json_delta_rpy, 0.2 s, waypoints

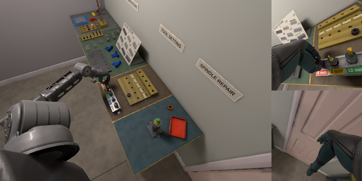R 344 -400 484, 0 0 -100, 100 0 0, 96, tips 15 -12 123, 21 106 124, 4 106 125, -13 107 122. L 247 663 67, 0 0 -100, -94 -35 0, 18, tips 15 -29 124, 24 -62 126, 6 -62 125, -10 -41 58. Base. Head 63 56. Camera 192 64 782, 25 50 -83, 89 -45 0

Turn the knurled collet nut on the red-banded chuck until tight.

{"right": {"position": {"x": 0.1, "y": -0.1, "z": 0.2}, "rotation": {"roll": -0.1, "pitch": 0.0, "yaw": 0.0}}, "left": {"position": {"x": 0.3, "y": -0.1, "z": -0.1}, "rotation": {"roll": 0.0, "pitch": 0.0, "yaw": -25.0}, "grip": 0.03, "thumb": {"thumb_x": 2.3, "thumb_y": -17.8, "thumb_z": -6.0}, "index": {"index_x": -1.3, "index_y": 10.1, "index_z": -3.1}, "middle": {"middle_x": -0.2, "middle_y": 7.0, "middle_z": -2.7}, "ring": {"ring_x": 0.0, "ring_y": -1.0, "ring_z": -2.0}}}
